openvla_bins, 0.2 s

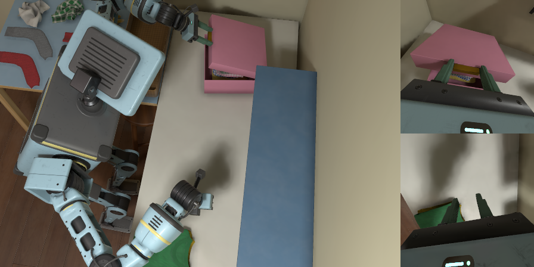R 7 245 1444, 24 30 93, 97 2 -25, 40. L 37 -398 1728, 81 27 53, -1 90 -43, 60. Base. Camera 2399, -1 -44 -90

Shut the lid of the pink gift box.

128 128 128 128 128 128 93 122 134 138 127 128 126 134 128 128 128
